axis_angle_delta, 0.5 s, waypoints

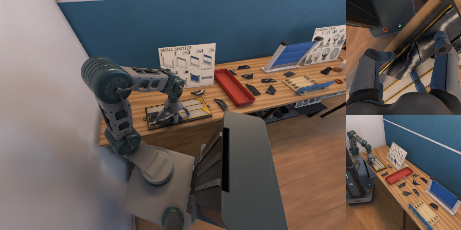R 71 -311 798, 2 2 -100, 50 -86 -1, 62, tips 0 -39 157, 103 0 153, 0 41 158, -102 0 153. Base. Head -74 54. Camera -41 93 1402, 16 -56 -81, -96 -27 0

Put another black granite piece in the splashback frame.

position: -1.2 -1.4 5.5; rotation: -0.76 0.60 0.25 9.3; gripper: 6.0; thumb: 0.0 0.0 0.0; index: 1.3 0.0 -0.8; middle: 0.0 -0.1 0.0; ring: -1.2 0.0 -0.8
base: 0.0 0.0 0.0
